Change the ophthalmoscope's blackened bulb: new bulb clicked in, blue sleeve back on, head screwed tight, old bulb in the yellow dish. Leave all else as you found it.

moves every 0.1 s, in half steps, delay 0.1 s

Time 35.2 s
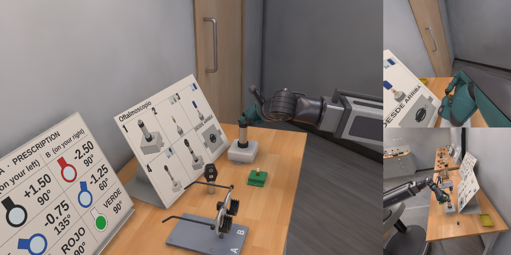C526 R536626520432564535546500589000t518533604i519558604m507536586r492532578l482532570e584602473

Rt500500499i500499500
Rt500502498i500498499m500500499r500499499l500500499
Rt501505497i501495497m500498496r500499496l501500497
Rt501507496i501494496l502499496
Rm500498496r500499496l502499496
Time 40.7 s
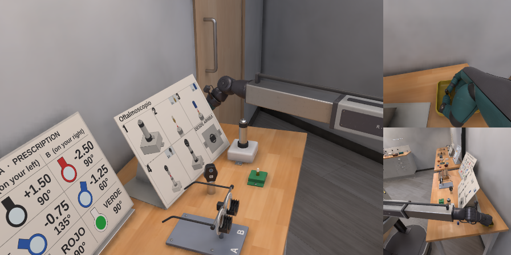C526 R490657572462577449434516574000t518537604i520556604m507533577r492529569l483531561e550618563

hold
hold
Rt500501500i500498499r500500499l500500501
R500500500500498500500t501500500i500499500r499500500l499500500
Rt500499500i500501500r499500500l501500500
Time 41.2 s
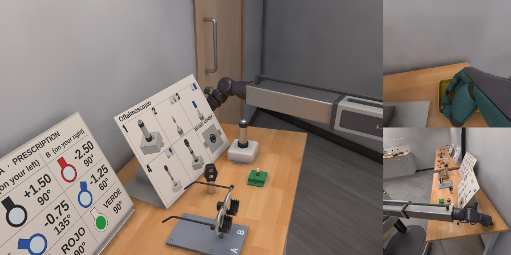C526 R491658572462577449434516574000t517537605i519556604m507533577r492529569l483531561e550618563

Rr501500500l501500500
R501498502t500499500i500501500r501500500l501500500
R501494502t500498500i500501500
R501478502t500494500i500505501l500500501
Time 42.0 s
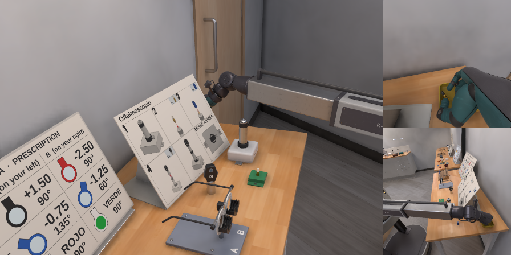C526 R493650572459576450437516576007t518528605i519566605m507534581r492530573l482531564e553612561

R583442471502530506500i499500500r500501503
R587444456501530504500m500501502l500501502
R580446444502532503500l500501503
R571452431505532504500
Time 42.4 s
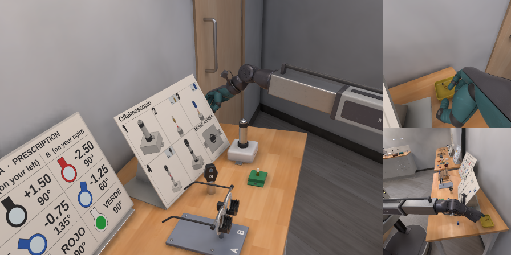C526 R509637566445574462455513588009t518528604i518568605m506536586r491531578l482532568e571603546

R560454419505534504500
R551456408504534502500
R543460404506534501500l500500501
R538464400506534501500
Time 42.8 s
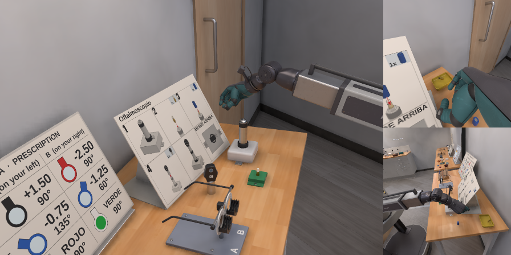C526 R524626547435574482482508598009t518528604i518567605m506536587r491532578l482532570e586595513

R534468398506532501500
R530474396506532501500
R528482393507534500500
R523498393506536498500
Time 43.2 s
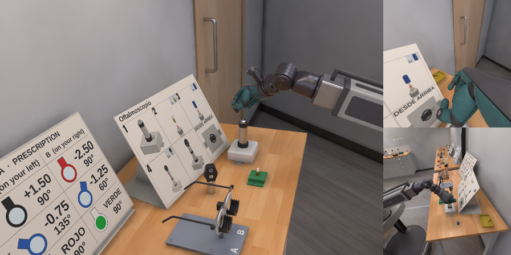C526 R531619525432573502507503600009t518528604i518567605m506536587r491532579l482532570e589592485

R521512395504538499500
R520530400504538502500
R521546405504536502500
R521560412504534502500
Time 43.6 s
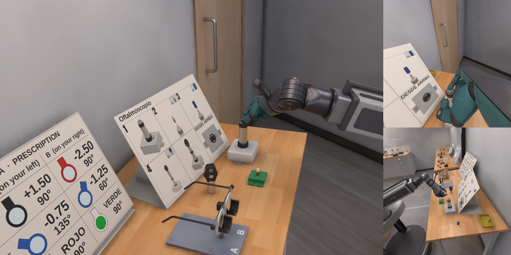C526 R536622506434572522531500595009t518528604i518567605m506536587r491532579l482532570e587596466

R523572418502532503500
R526580426502530503500
R525584434501530504500
R517584451503528508500
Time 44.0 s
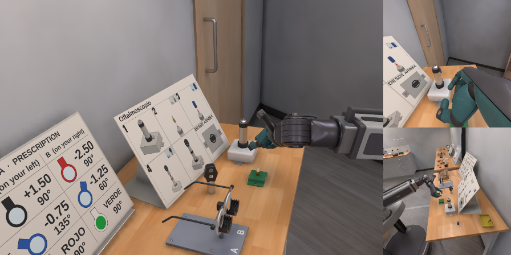C526 R542636489439568540553498585009t518528604i518567605m506536587r491532579l482532570e585609447

R508582470503526508500
R498566487501516504500
R493544500
R495524506
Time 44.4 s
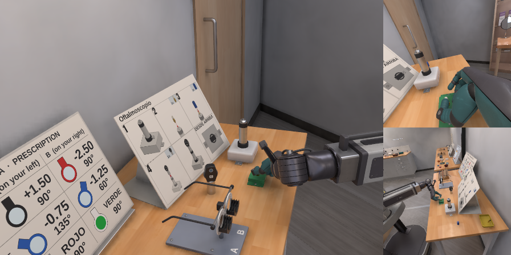C526 R544652482443563552567500574009t518528604i518567605m506536587r491532579l482532570e581623438

R499510506
hold
hold
hold
hold
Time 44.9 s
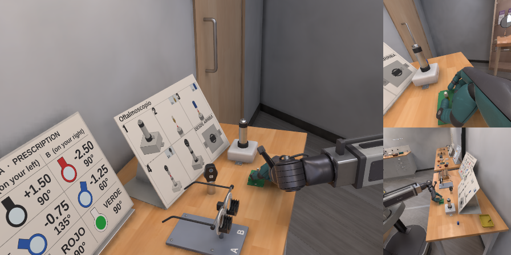C526 R544656482443564551567500574009t518528604i518567605m506536587r491532579l482532570e580626439

hold
R498500504
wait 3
R496506505t500503500i501496499
R493510505t500505500i501495499
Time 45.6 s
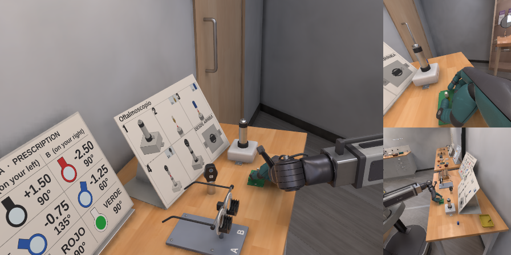C526 R543656482443564551567500574009t518528604i518567605m506536587r491532579l482532570e580626439

R493508505i501495499
Ri500495499
Rt500502500i500496499
Rt500502500i501496499
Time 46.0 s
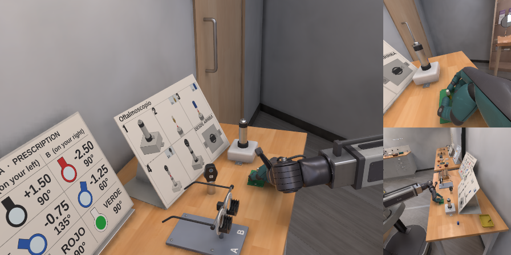C526 R542657483443564551567500574001t518533604i519562604m506536587r491532579l482532570e579627439

Rt500503500i501496499
Rt500503500i501496499
Rt500504500i500496499
Rt500500499i500499500
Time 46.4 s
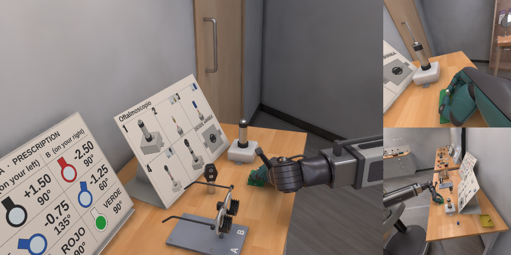C526 R542657483443564551567500574000t518536604i520557603m506536587r491532579l482532570e579627439

Rt500502498i500498499m500499497r500499496l501499498
Rt500503497i500497498m500498496l501499496
Rt501504498i501496498m500498496r500499496
R501498502m500498496r500499496l501499496
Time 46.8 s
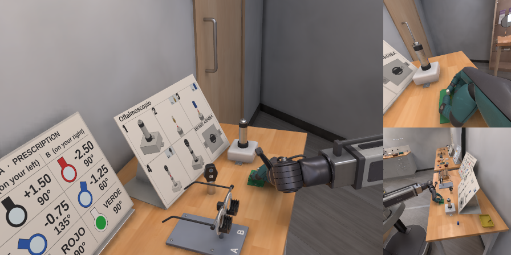C526 R542657483443564551567500574000t518537603i519556603m506535584r492531576l482531567e579627439

R501494502t500503499m500498496r500499496l501500496
R500490503m500499496r500499496l501500496
R500486503m501499496r500499496l501500497
R500482503i500495497m501499496r500499496l501500497
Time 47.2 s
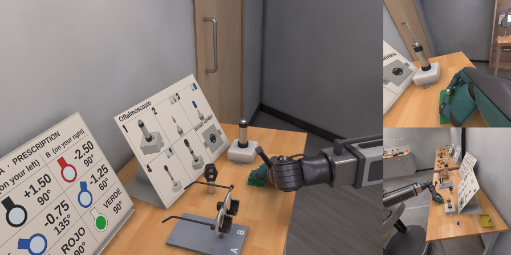C526 R542656483443564551567500574000t518537604i520556604m506533579r492530571l483531562e579625439

R500478503m500499496r500499496
R500476503
R500482503m500500497r500500497
hold
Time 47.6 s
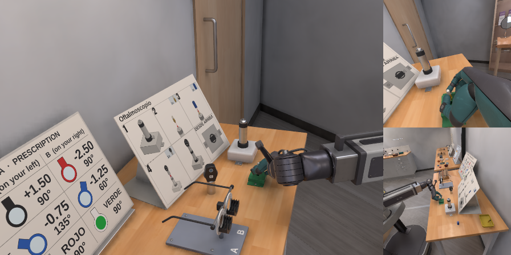C526 R542651483443564551567500574000t517537604i519556603m507532575r492529568l483531559e579622439

hold
hold
R500470517500496500500
R499440533500492500500
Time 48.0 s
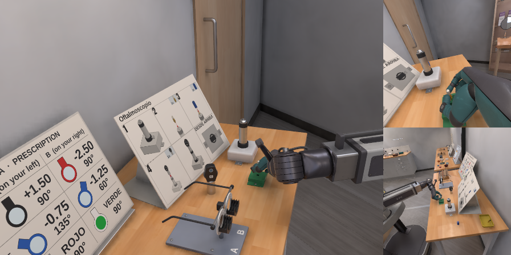C526 R542650483443564551567500574000t517537604i519556603m507532573r492529567l483531559e579622439

R496424554500488500500
R493418571500484500500
R493420581500484500500
R492424586501484502500
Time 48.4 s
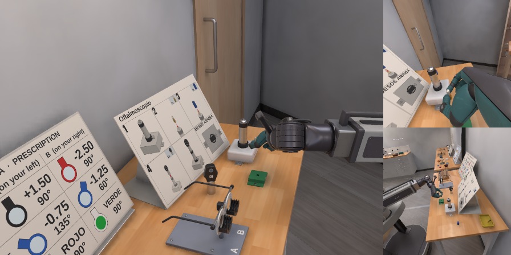C526 R541631497438565544558500581000t517537604i519556603m507532573r492529567l483531559e583606453

R488432591501484502500
R487440592501484502500
R485464579501488502500
R486488561503490500500
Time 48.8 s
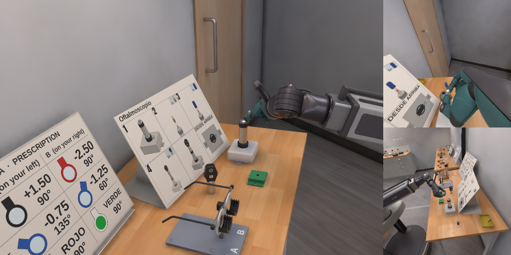C526 R539619513434565537549501587000t517537604i519556603m507532573r492529567l483531559e584597465

R486510536503494500500
R489524515
R492522506
R496510505
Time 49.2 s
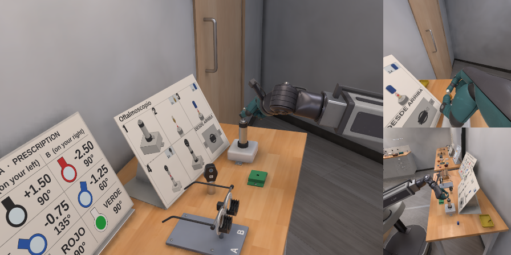C526 R536622519432564536546500589000t517537604i519556603m507532573r492529567l483531559e583598472

R499504506
hold
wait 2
R498502501
R498504501
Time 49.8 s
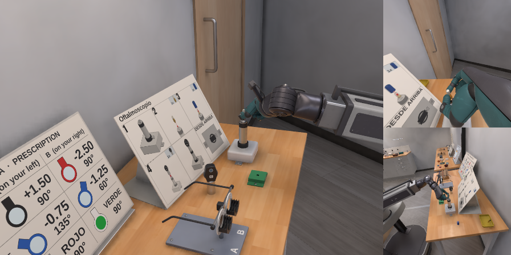C526 R535623520432564536546500589000t517537604i519556603m507532573r492529567l483531559e583599472

R498506501
R500508503
R500510503
R500508503
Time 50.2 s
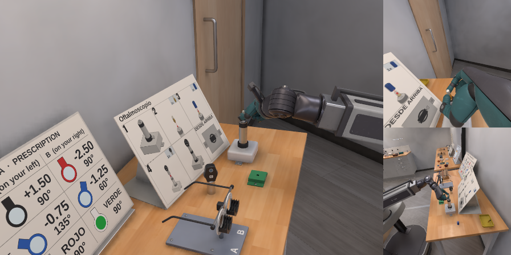C526 R535624520432564536546500589000t517537604i519556603m507532573r492529567l483531559e583600472

R500504503
hold
hold
R501500502500498500500t501502499i501496498
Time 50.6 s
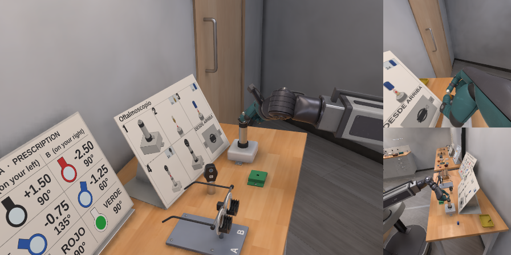C526 R535625520432564536546500589000t517537604i519556603m507532573r492529567l483531559e583601472

Rt500501499i500499499r500500499
R500500503498498501500t500499500i500501500r500501500l499500500
R500500503r499500500l499500500
Rt500498500r500499500l501500500
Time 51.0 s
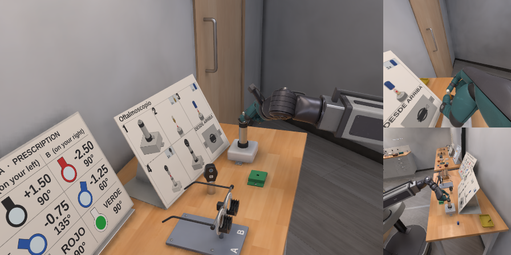C526 R535625520431564535545500589000t517537604i519558604m507532573r492529567l483531559e583601473

Ri500501500r500499500l501500500
Rt500497500i499503500
Rt500494501i499508501m500501503r500501502l500500502
R500492503t500491500i499510501m500502507r500500503
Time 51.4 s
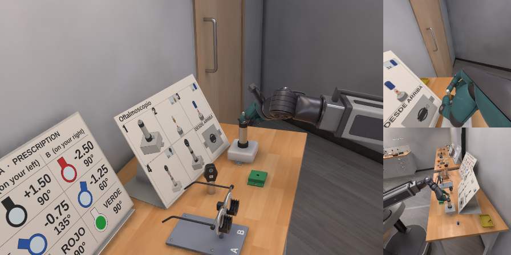C526 R535625520431564534545500589000t518535604i519559604m507532573r492528568l483531559e583601473

R501482504500502500500t500493501i499508501m500501506r500500503l499501508
R506472513t500497500r500501503l499501506
R512470521m499502507r500501503l500500503
R516480526m499502507r499501503l500501502
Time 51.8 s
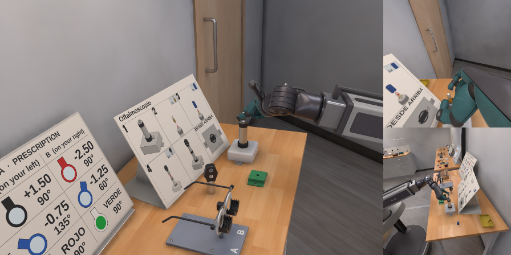C526 R536621520432564535546500589010t518526605i518569605m507534579r492529572l482531565e583598473

R514494527m499501504r499501503l500501502
R507506517m500501502r500501503l500501502
R503512508r500501503l500501502
R502516503r500501502l500500504
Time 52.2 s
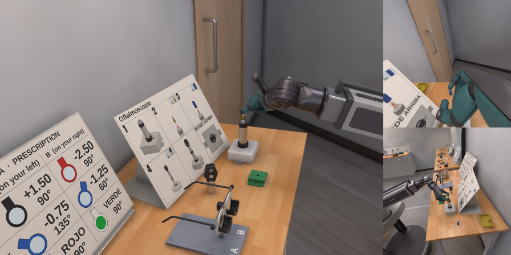C526 R538619525432564535546500589011t518526604i518570605m506535585r491530576l482532567e586597477

R500518503t499499500m500501501
R498520504t497499500l500500501
R498520504t494498501l500500501
R498518504
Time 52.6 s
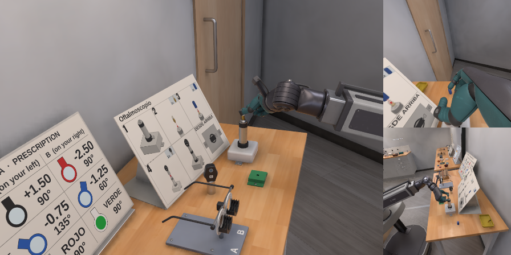C526 R539621525431564535546501589011t523527602i517570605m506536586r491531578l482532570e586598477

hold
Rt491497503
Rt490497503
R496512505t490499503i500498500
R496496505t492503502i500495500
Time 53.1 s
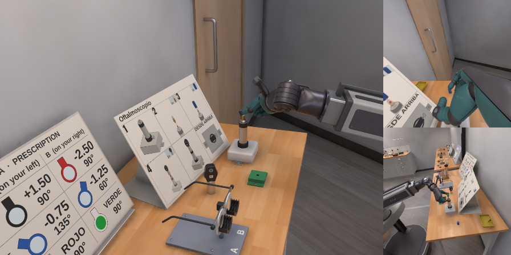C526 R539622525431564534546501589011t524527602i518569605m506536587r491531578l481532571e586599477

R494480502t493503502
R487490485t496504500i501495499
R484508470i501495499
R488528476t500503500i501495499
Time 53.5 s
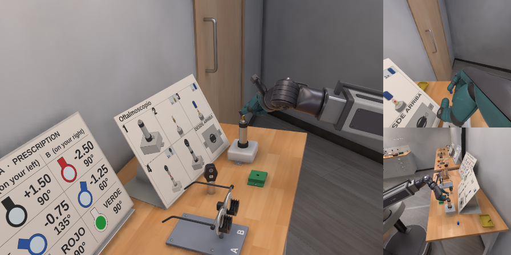C526 R537620522432564535546501589005t517530604i518564605m506536587r491531578l481532571e585597476

R495536493i500495499
R500524503t500503500i500495499
R500508503499500498500t500503500i501496499
Rt500504500i501496499
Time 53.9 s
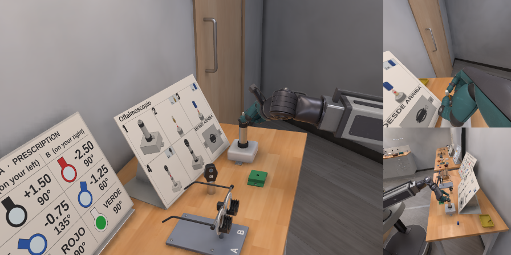C526 R536625520432564535546500589000t517534604i519557604m506536587r491531578l481532571e584602473

Rt500504500i501496499
Rt500501499i500498499l501500500
Rt501503497i501496497m500498496r500499496l501500497
Rt501504496i501495496l502499496
Rt501504497m500498496r500499496
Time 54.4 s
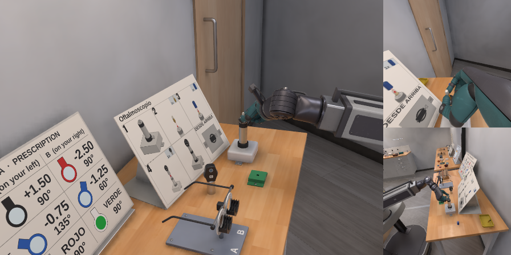C526 R536625520432564535546500589000t518536604i520556603m506535585r492531576l482532569e584601473

R501498504t500505498i500494497m500498496r500499496l502500496
R501494504i501494497m500498496r500499496l502499496
R501492504m500499496r500499496l501499496
Rm500499496r500499496l501499496
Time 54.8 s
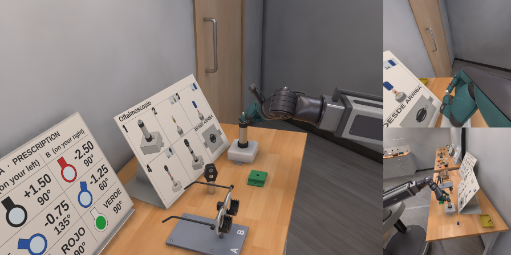C526 R536625520432564535546500589000t517537604i519556604m506533580r492530572l484531563e583601473

R501494504t502505496i501494496m500499496r500499496
Rm500499496r500499496l500500497
Rm500499496r500499496
hold
Rt502504498i501495497l500501499
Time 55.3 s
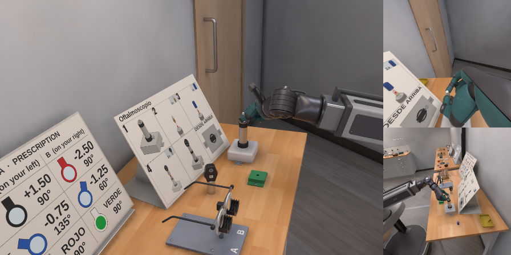C526 R536625520432564535546500589000t516537605i520555604m507532573r492528567l483530558e583601473

Rt501501499i500498499m500500501r500501500l500500501
R501496504500498500500t500499500i500501500r500500501
hold
Rt501499499i500501500r500500501
Rt501499499i500501500
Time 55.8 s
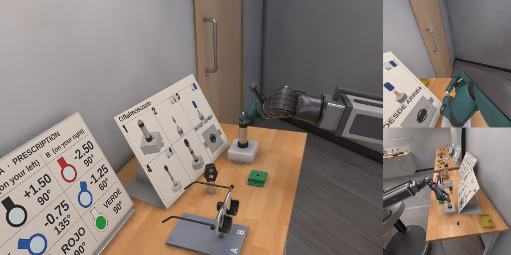C526 R536624520432564535545500589000t516535605i520557604m507532574r492528568l483530559e584600473

R501500502t501497500i500503501
Rt500493499i499507501m500501504r500501503l500500502
R501498502t500490499i498510501m500503508r499502505l500500505
R503484500t500491501i498511501m500503509r499502506l500501507
R506468501500498500500t500494500i498509500m500503508r499502506l500501507
